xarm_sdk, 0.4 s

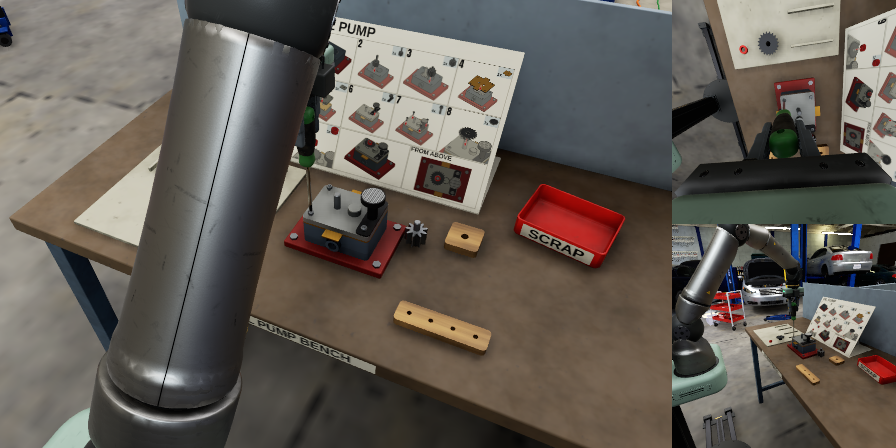R 563 130 249, 0 0 -100, 100 -4 0, 33. Camera -47 -217 741, 64 31 -70, 43 -90 -1
arm.set_servo_cartesian([563.3, 130.2, 248.9, -179.7, -0.1, 87.7])
arm.set_gripper_position(252)

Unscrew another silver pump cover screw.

arm.set_servo_cartesian([564.2, 130.8, 242.7, -180.0, -0.2, 59.5])
arm.set_gripper_position(0)
